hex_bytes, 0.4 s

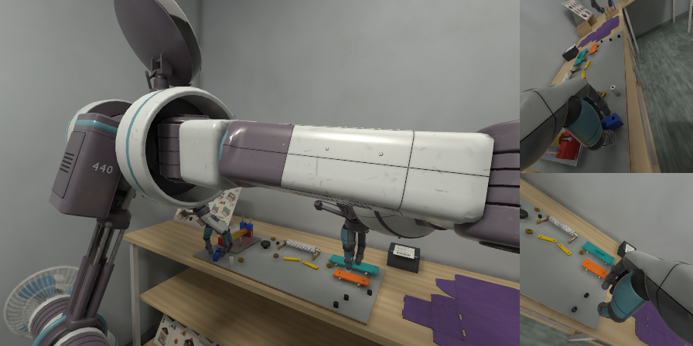R 299 374 772, -1 100 0, 56 0 83, 29, tips 21 33 153, 30 83 155, 6 82 154. L -168 507 1086, 0 100 0, -99 0 15, 34, tips 21 -31 153, 30 -85 155, 6 -85 155. Camera 550, 1 14 99, 100 -4 0

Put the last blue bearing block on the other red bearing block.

800801800800800800C138008008008008008008008008008017FD82F800800800BB87FE7E6800800814800800814800
